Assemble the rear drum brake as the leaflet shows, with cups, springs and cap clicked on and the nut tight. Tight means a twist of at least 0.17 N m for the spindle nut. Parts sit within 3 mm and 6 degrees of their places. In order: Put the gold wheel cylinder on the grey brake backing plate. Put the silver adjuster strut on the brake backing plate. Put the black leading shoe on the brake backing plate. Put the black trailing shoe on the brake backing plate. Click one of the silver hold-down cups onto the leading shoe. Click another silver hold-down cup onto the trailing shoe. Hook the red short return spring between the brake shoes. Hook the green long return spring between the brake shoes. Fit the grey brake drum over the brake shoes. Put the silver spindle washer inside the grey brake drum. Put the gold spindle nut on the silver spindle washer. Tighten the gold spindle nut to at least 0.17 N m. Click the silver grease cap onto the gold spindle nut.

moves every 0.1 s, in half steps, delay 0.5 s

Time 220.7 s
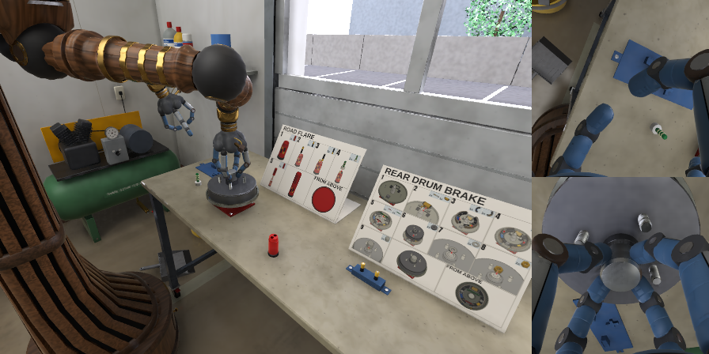C528 R467626496500600501404500527034t500474678i527500677m500528678r473500678e478520398 L399608590536590525582457538030t500525663i646500657m500475663r354500658e286525627

R497508499
R497504499t500526484i464500477m500462476r536500477
R497502499t500509496i487500494m500486494r514500494e501498506
R497500499t500499500i500500501m500500501r500500501e501498506
R497500499t500499500i501500500m500501500r499500500e501500506
Rt500499499i501500499m500501499r499500499
Rt500499499i501500499m500501499r499500499
Rt500494499i505500499m500505499r495500499
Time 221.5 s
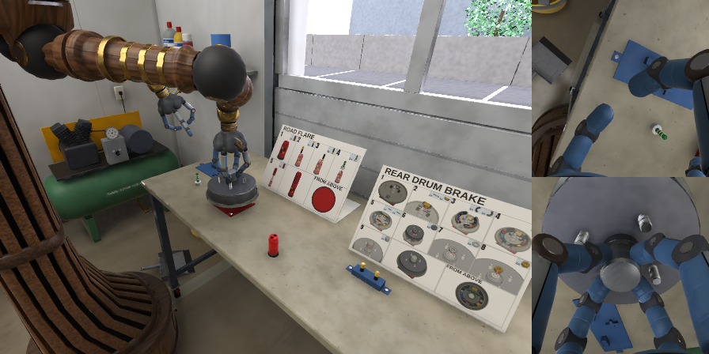C528 R467625496500600501404499527035t500474678i527500678m500528679r473500678e478519398 L399608591536590525582457538030t500525663i646500657m500475663r354500658e286525627

Rt500491500i508500500m500507499r492500500
Rt500493501i507500501m500506500r493500501
Ri504500501r496500501
R497486499t500494501i506500501m500506501r493500501
R497468499t500489500i511500500m500511500r489500500
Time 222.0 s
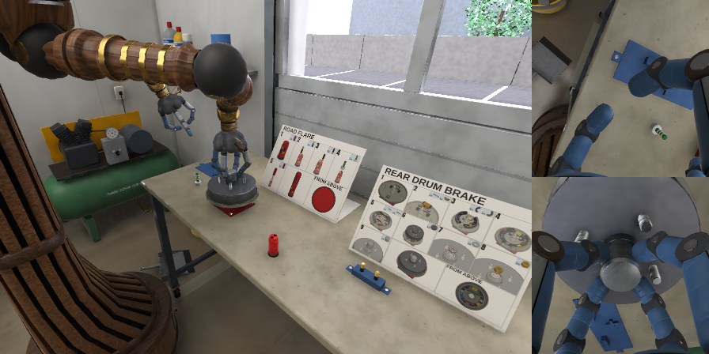C528 R467626496500600501404499527042t500470678i531500678m500532679r469500678e478519398 L399608591536590525582457538030t500525663i646500657m500475663r354500658e286525627

R499456498t500484500i516500500m500516500r484500500
R500448496501500497500i513500500m500513500r487500500
R504430491504500491500t500493500
R510410485508500479500e490436471
R518398475514500468500e480424451
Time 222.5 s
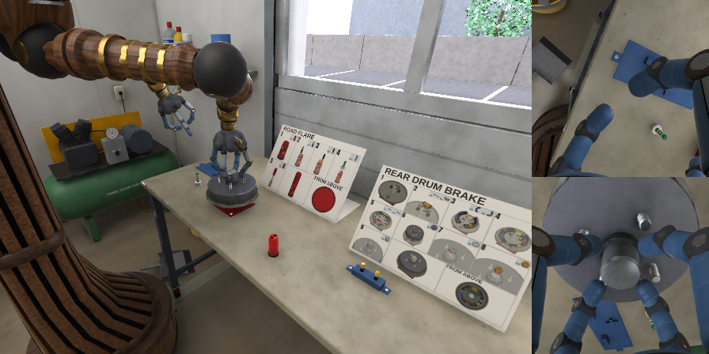C528 R467623496500600501404499528064t500458679i541500678m500542679r458500679e478517397 L399608590536590525582457538030t500525663i646500657m500475663r354500658e286525627

R525398464515500463500e470428439
R539414448517500462500e458444423
R552438438515500463500
R552468443511500472500
R540496455507502481500
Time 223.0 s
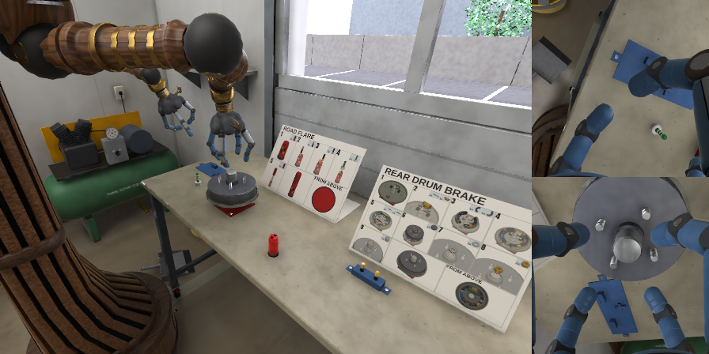C528 R471602493515599507405512528089t500445679i554500679m500554679r445500679e475502389 L399608591536590525582457538030t500525663i646500657m500475663r354500658e286525627

R524506474
R508502490501500497500
hold
hold
hold
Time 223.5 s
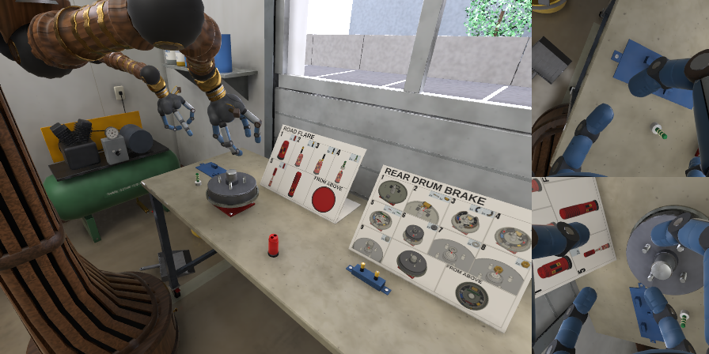C528 R484588479542589518412535531090t500445679i554500679m500554679r445500679e463494367 L399608590536590525582457538030t500525663i646500657m500475663r354500658e286525627

hold
hold
hold
hold
hold
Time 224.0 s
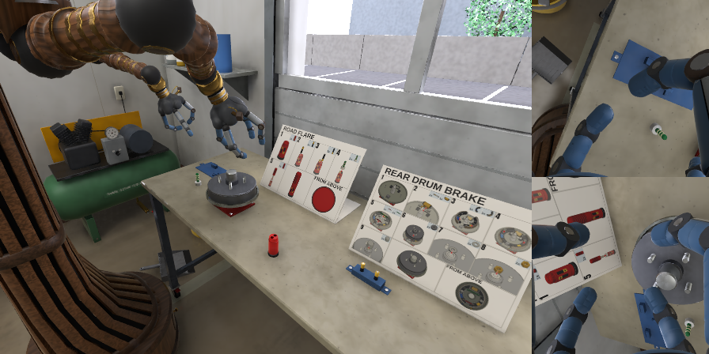C528 R485588478543588518412536531090t500445679i554500679m500554679r445500679e462494366 L399608590536590525582457538030t500525663i646500657m500475663r354500658e286525627

hold
hold
hold
hold
hold
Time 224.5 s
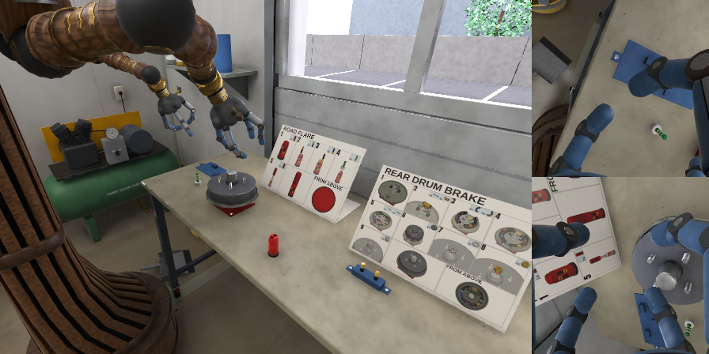C528 R485588478543588518412536531090t500445679i554500679m500554679r445500679e462494366 L399608590536590525582457538030t500525663i646500657m500475663r354500658e286525627

hold
hold
hold
hold
hold
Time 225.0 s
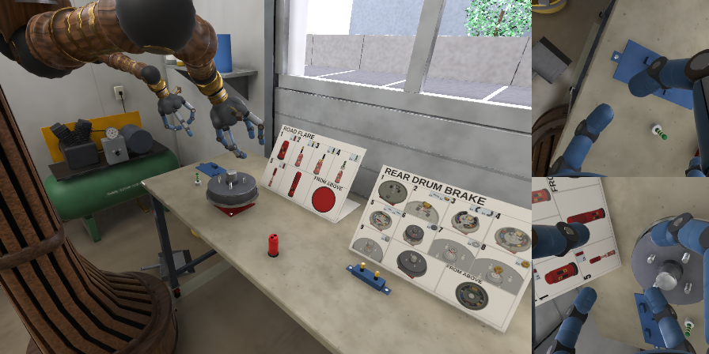C528 R485588478543588518412536531090t500445679i554500679m500554679r445500679e462494366 L399608590536590525582457538030t500525663i646500657m500475663r354500658e286525627

done
